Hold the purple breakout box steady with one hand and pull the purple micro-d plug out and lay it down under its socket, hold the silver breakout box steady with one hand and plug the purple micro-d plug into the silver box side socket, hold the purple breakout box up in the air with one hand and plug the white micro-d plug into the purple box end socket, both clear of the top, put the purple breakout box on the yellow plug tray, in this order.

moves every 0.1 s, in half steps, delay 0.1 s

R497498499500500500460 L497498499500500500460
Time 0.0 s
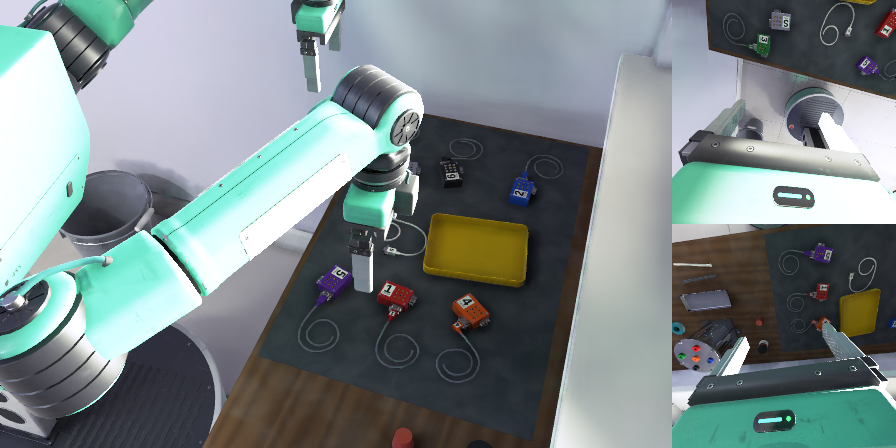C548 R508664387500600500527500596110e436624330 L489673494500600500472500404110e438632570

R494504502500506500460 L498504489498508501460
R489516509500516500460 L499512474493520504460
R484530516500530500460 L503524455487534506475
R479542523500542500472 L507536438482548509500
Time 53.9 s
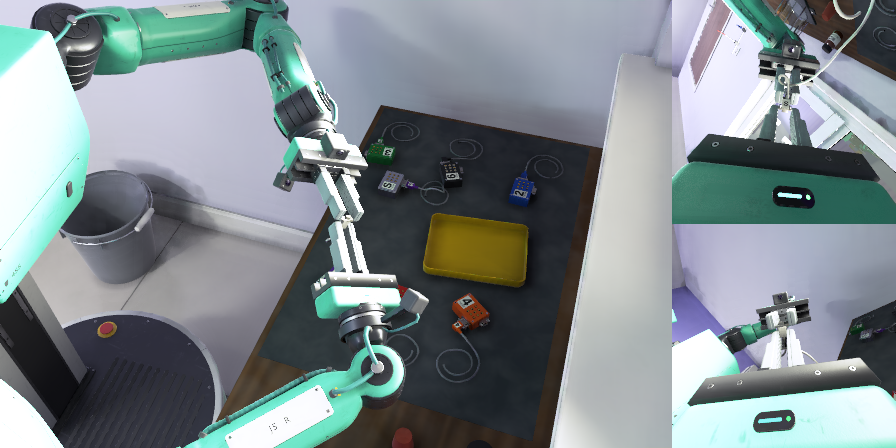C548 R496680413480472594582548532010e422705323 L499677413532507405582547531019e456685553

hold
L499498498499500498517
hold
hold
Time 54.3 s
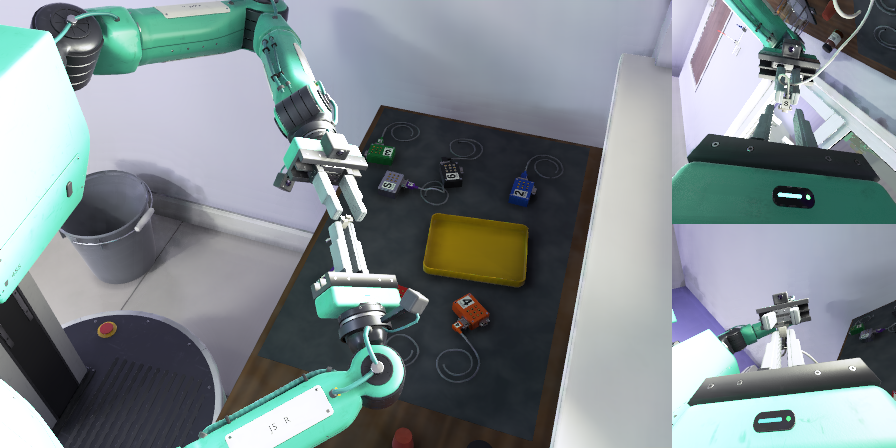C548 R496681413480472594582548532010e422705323 L499677413532507405583547531036e456685553

hold
R498498497 L496498501500500500523
R498500487499500498500 L491500516501500502500
R496504476496502498500 L485502532502500506500
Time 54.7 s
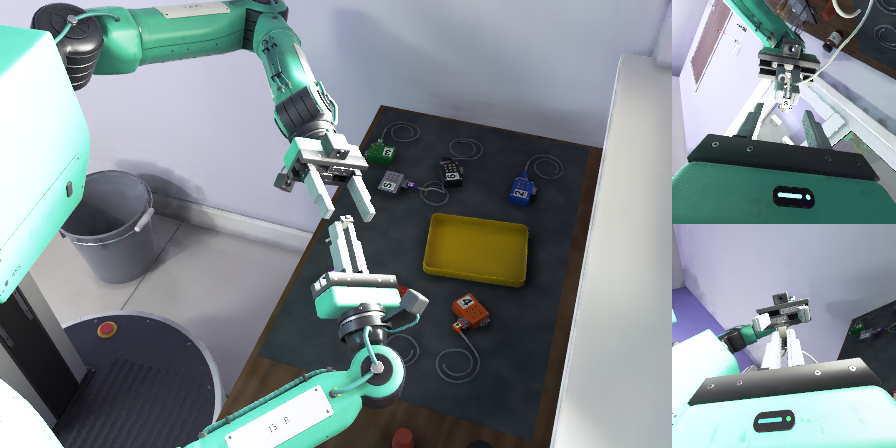C548 R496681412480472594582548531010e422705323 L498677414532507405582547531059e455684554

R494504473488506496500 L484506534505502518500
R492504477479508494500 L486510529508504531500
R490504478476510492500 L489516527510504541500
R490504478473510492500 L490522528510504548500e496428519
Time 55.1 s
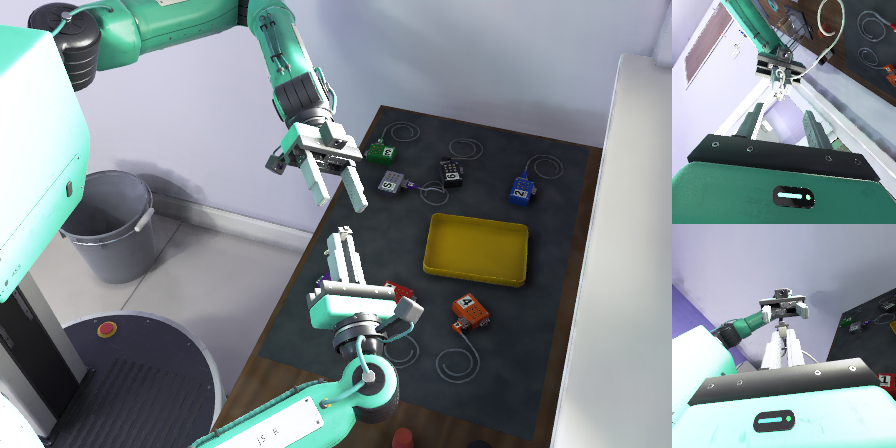C548 R495682407485485598585549521010e419701315 L496679421528517406572561532059e452670561

R488504479472512490500 L490528528513502552500e495460511
R487504477470512491500 L488532525515500555500e496484508
R486504478470510491500 L490536521515498555500e502492499
R485502477470510491500 L492538517518496555500e507494496
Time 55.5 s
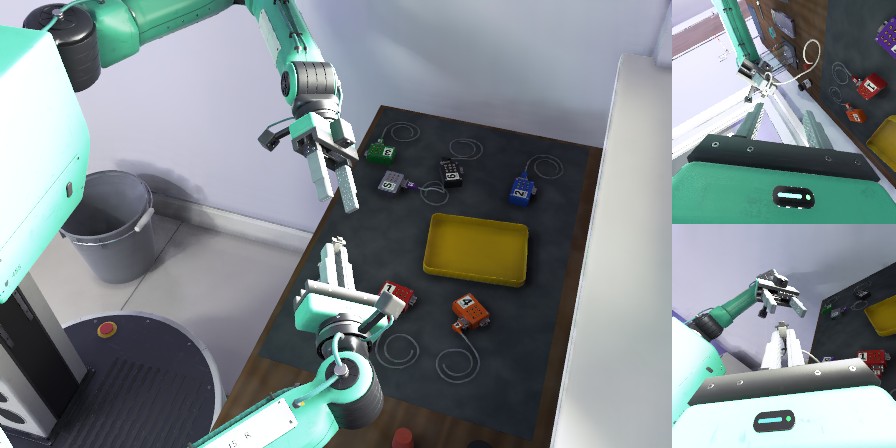C548 R493683403492506600589546504010e416693305 L495686427518535408544581539059e451664563

R484504479470510491500 L493542514519492554500
R484504479470510491500 L494542513521490553500
R482504481470510491500 L496542512523488552500
R482502481470510491500 L498542511523486549500
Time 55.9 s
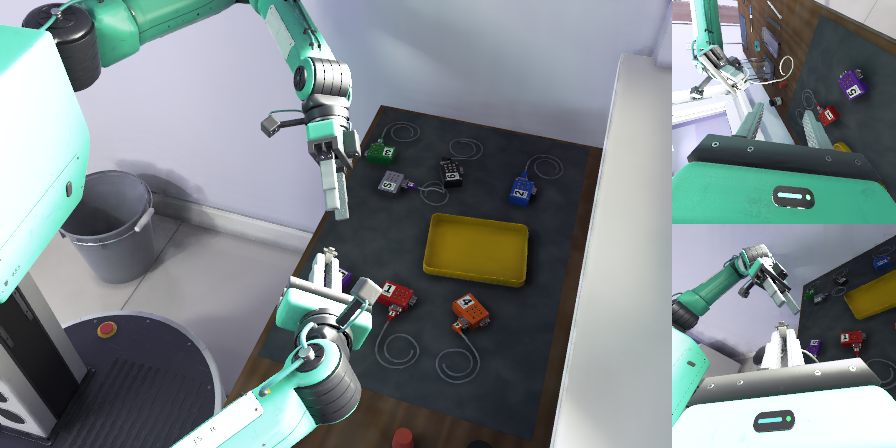C548 R490684400500525597591540490010e413685298 L494694430508551414512585551059e452663562

R481502479467508491500 L497544507525484548500e527490475
R481502482467508491500 L497544507527482547500e531486467
R481502482468508492500 L499542506528480546500e533486463
R481502482468508492500 L498544504528478546500e532492465
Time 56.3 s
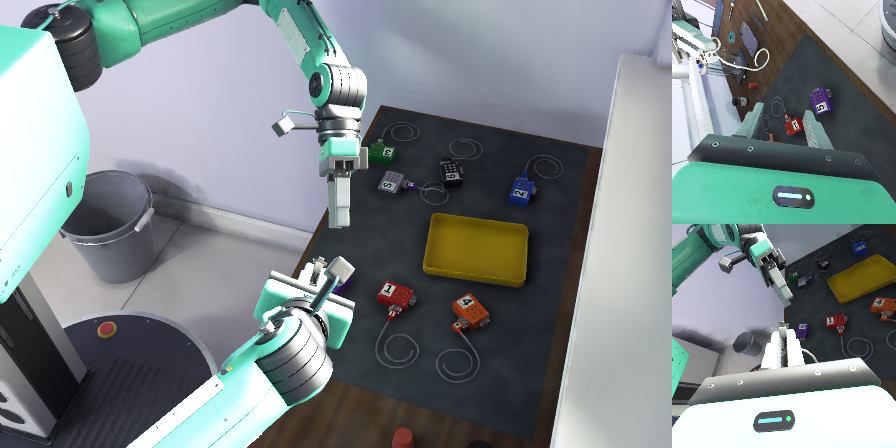C548 R486685395509549587592529474010e409672291 L494705432496568427472570566059e459660556

R481504482468508492500 L497544502530476545500e534494461
R481504482468508492500 L497544502532476541500e534492458
R481502482468508492500 L498544501533476538500e535488455
R482500483468506492500 L497542499534474537500e536492450
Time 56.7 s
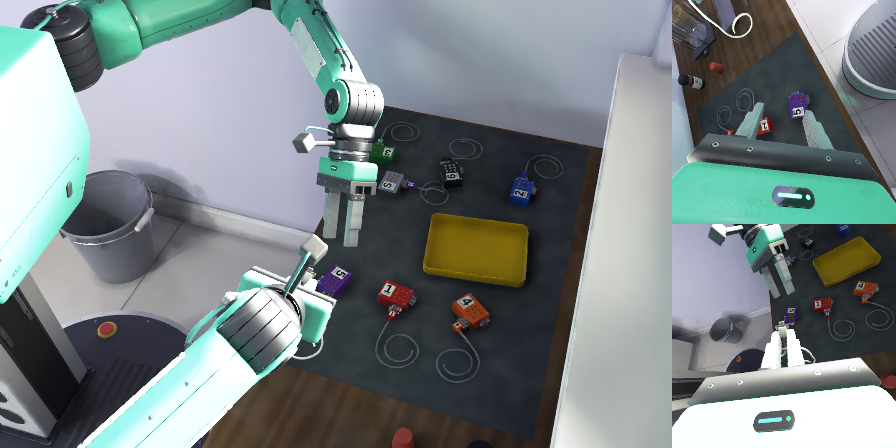C548 R483686392517564575592518464010e407664288 L494713432485578440446545571059e463659550

R480502484470506494500 L496544498535472534500e535494448
R480502484470506494500 L496542498535472532500e534492446
R481502486472506494500 L496536498531476525500
R484502491478504496500e501464502 L496526498524482518500
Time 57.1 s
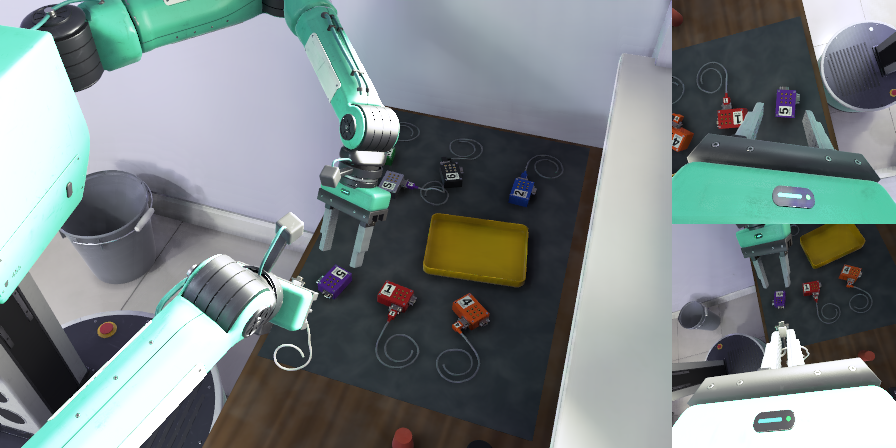C548 R479687389523578558590505457010e406654287 L494723432475587457425511565059e470657540

R491498497 L496514498514488510500
R494498499
hold
hold
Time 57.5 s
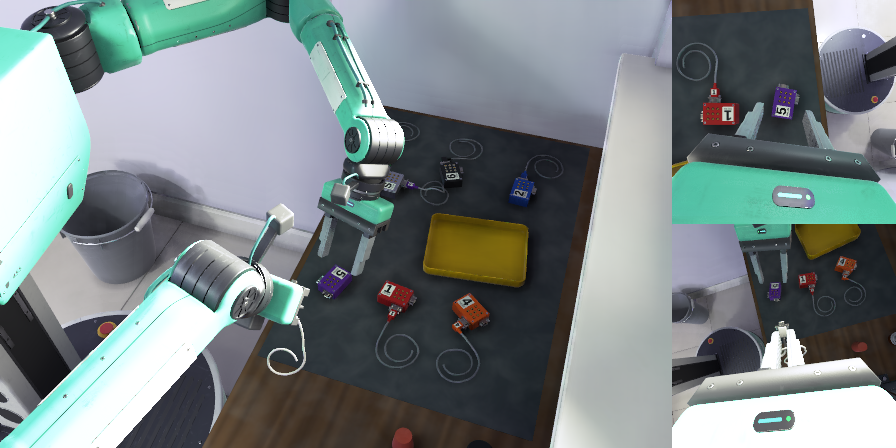C548 R478688388525582552590500456010e406649287 L494726432472588462420501560059e473657536

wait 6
R498498501
hold
hold
hold
L500518500501500502488
L501536502
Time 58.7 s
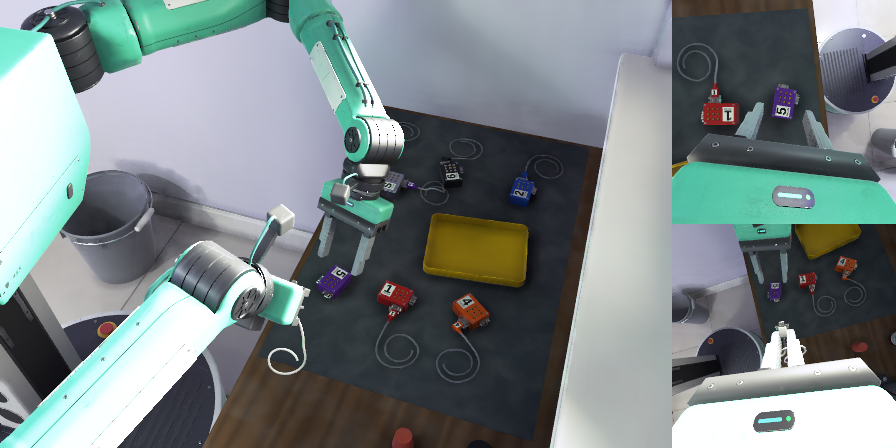C548 R478688388525582552590500456010e406649287 L494727432472588462420500560050e473658535

R498498501 L498542501
L498532501502502499500
L498516501e505500489
Le503498493
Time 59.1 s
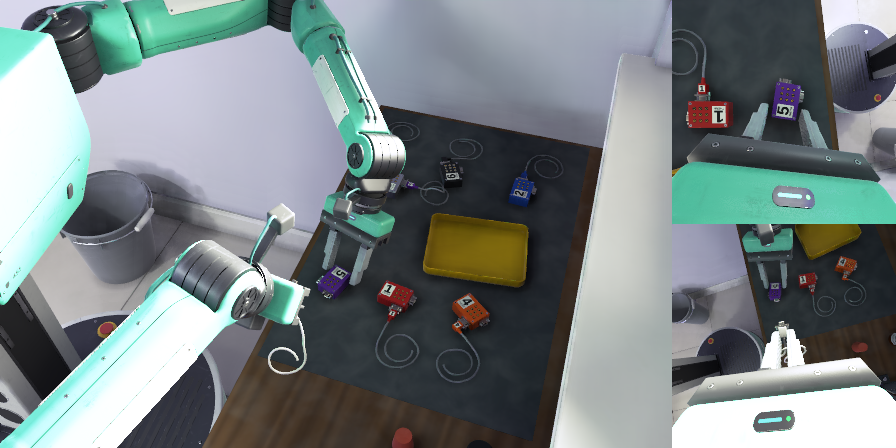C548 R478688388525582552590500456010e406648287 L494734432472589463420500561047e474660534

hold
L497500499500500500460
L500498500500500500460
L498498501500500500464
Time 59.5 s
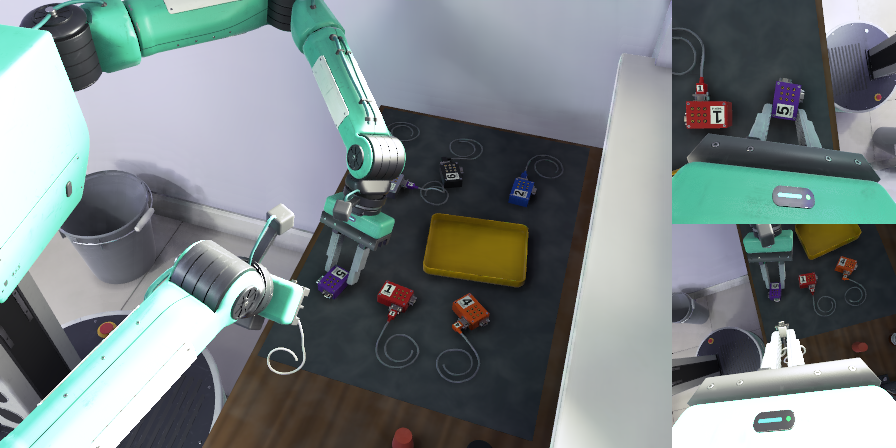C548 R478688388525582552590500456010e406648287 L494734432472589463420500561034e474660534

L497498499
L497498499
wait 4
L498498501
hold
hold
L498498501
hold
R498498501497500499500 L498494501
R499498506494500502500 L498472501
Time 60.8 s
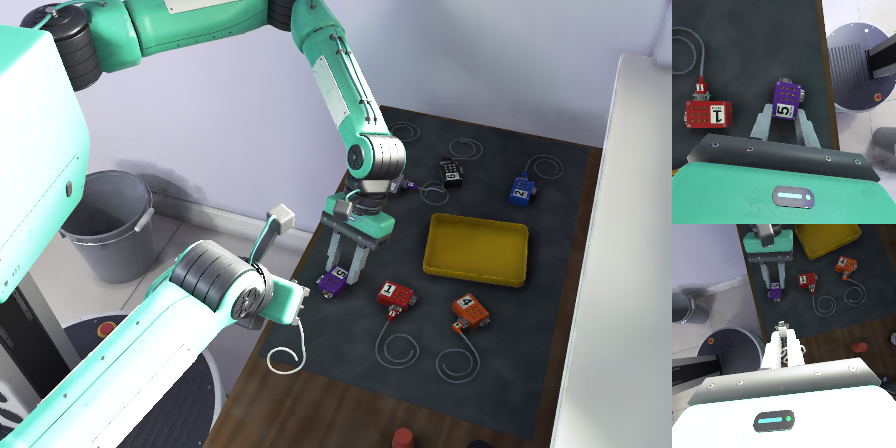C548 R478688388525582552590500456010e406648287 L494734432472589463420500561034e474660534

R499498510491500504500 L500446500
R498498516487500506500 L499420498500494500500e498462508
R501498519484500508500 L498402497500490500500e495454511
R503496522482500509500 L497392495500486500500e494452509
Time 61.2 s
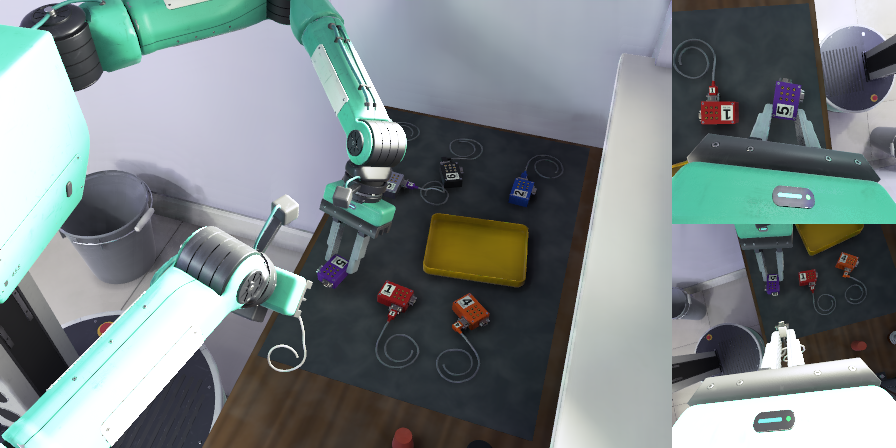C548 R478688390522586546590500456010e412644292 L494722432473589463419500558034e473653536

R504496521479502509500 L496394491500486500500e497458502
R504500521479500509500 L491402479500488500500e499460496
R506496520481500508500 L487406466498488501500e505456482
R504500517484500508500 L480432456500490500500
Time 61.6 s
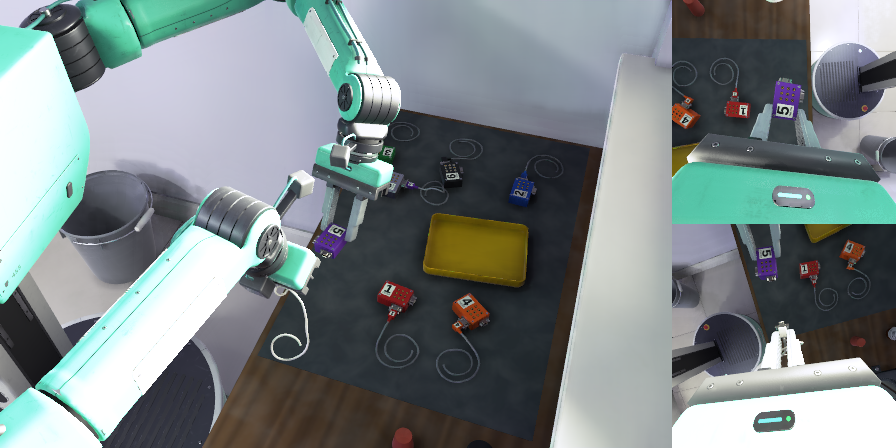C548 R480687394517592534590500456010e418639299 L494703430476589460414500551034e472646537

R502498513487500506500 L477456451500492500500
R502498511491500504500 L478478457500494500500
R501498509492500503500 L483490468498494501500
R501498504 L489496483
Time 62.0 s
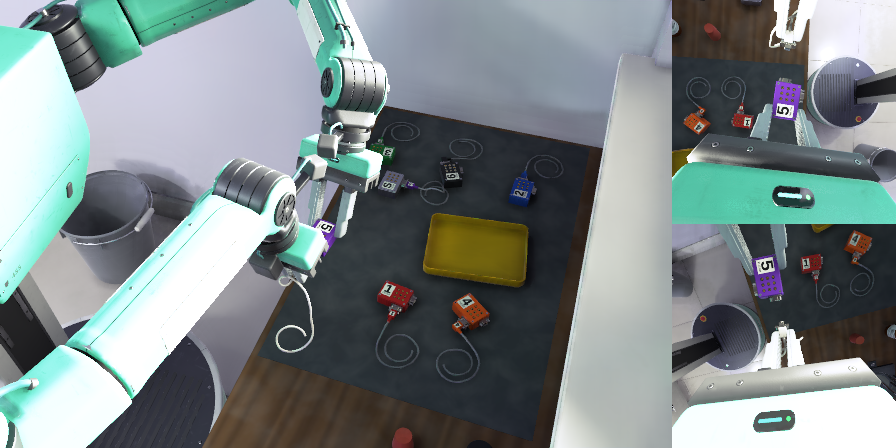C548 R481687397512596525590500456010e424636306 L490693421479589459411500546034e474640531

hold
hold
hold
hold
hold
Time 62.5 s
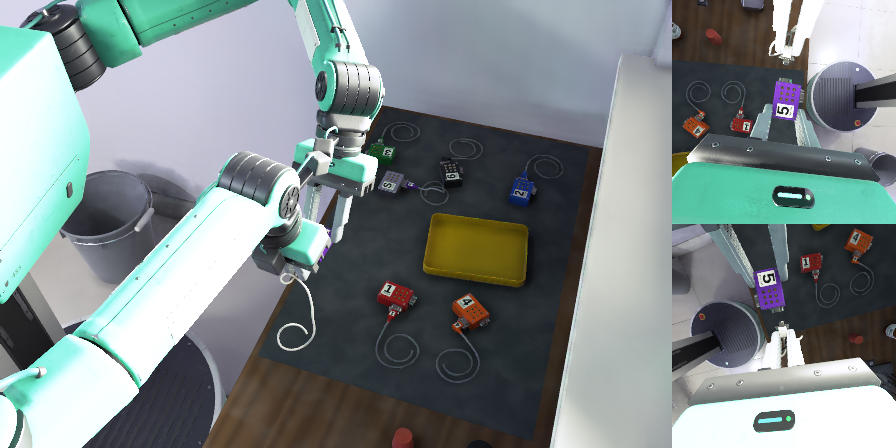C548 R481687398512597523590500456010e425635307 L489693418479588458410500544034e474640530

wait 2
R498506504
R498516508502498499500
R497520509
R497518509503498501500
R498510508
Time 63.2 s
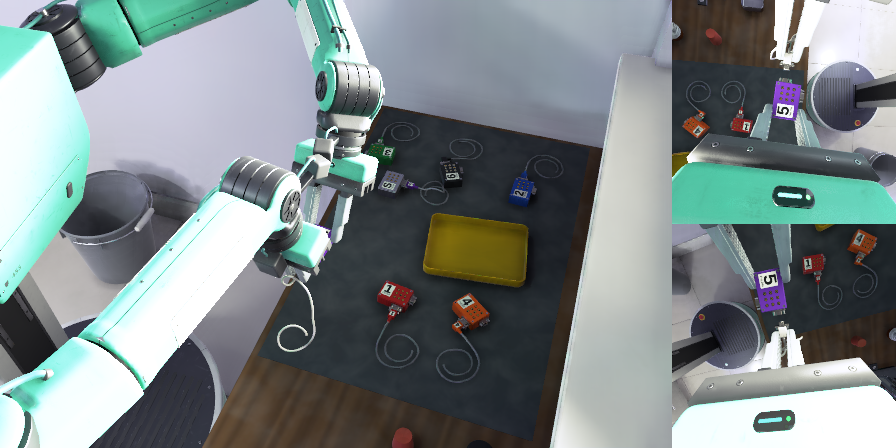C548 R481690399512596524590500457010e425637307 L489693418479588458410500544034e474640530

R501504504
R499500503
hold
R498498501
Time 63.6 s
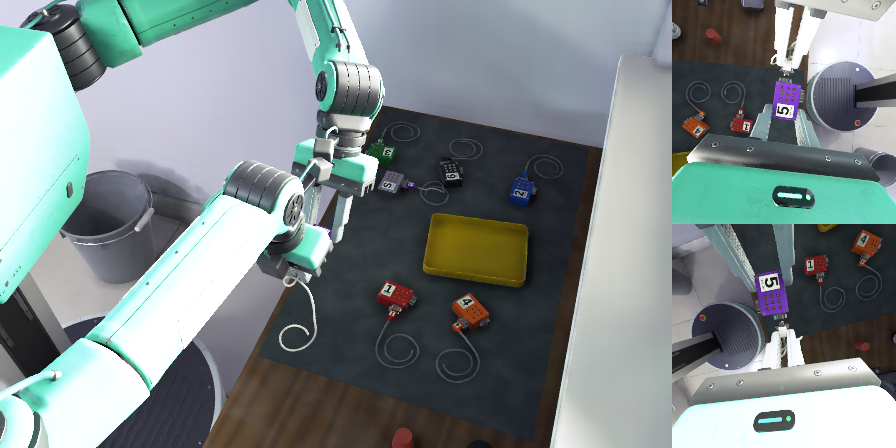C548 R481692401511596525590501457010e426638308 L489693418479588458410500544034e474640530

R498498501
hold
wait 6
R498498501
R499498503
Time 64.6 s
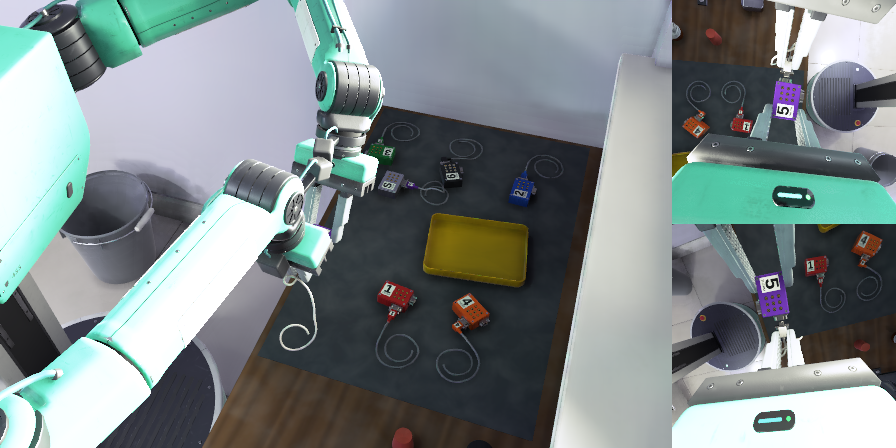C548 R482692401511596525590501457010e426638308 L489693418479588458410500544034e474640530

R501498504
R502498506 L497498495
R502498506
R501498509502500499500 L494498492
